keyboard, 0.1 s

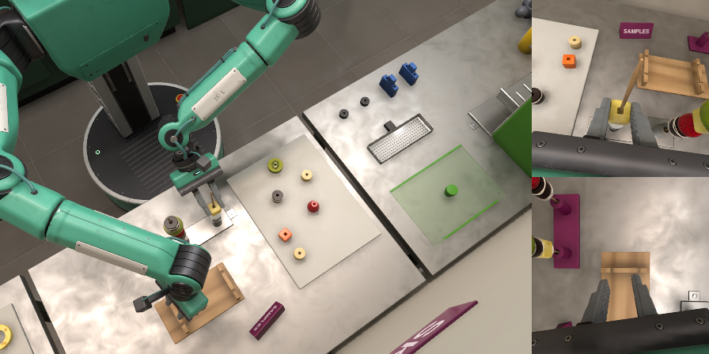R -180 1024 112, -25 94 -23, -69 -1 73, 30. L -108 1021 348, 39 71 -59, -84 1 -54, 26. Base. Camera 1936, 2 92 39, 100 -2 0

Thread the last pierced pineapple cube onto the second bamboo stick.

L> f10 x1
